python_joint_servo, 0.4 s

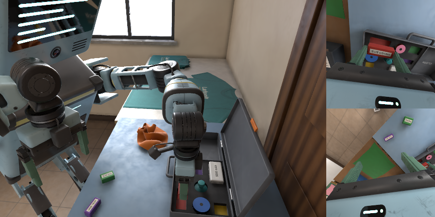R joints 153 35 -88 110 -59 99 -102, 412 -130 243, 0 0 -100, 0 100 0, 110. L joints 135 16 -101 70 104 -88 81, 608 97 92, 0 2 -100, -49 87 2, 71. Torso joints 335. Base. Camera 818 -294 603, -51 70 -50, 81 59 0
right.servo_j([2.665, 0.613, -1.532, 1.921, -1.034, 1.735, -1.779])
right.gripper.move(0.110)
left.servo_j([2.361, 0.287, -1.768, 1.221, 1.818, -1.542, 1.422])
left.gripper.move(0.071)
torso.move(0.335)
base.move(0.000, 0.000, 0.000)

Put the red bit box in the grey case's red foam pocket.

right.servo_j([2.672, 0.612, -1.528, 1.917, -1.029, 1.741, -1.779])
left.servo_j([2.347, 0.281, -1.805, 1.235, 1.817, -1.492, 1.433])
left.gripper.move(0.062)
torso.move(0.331)
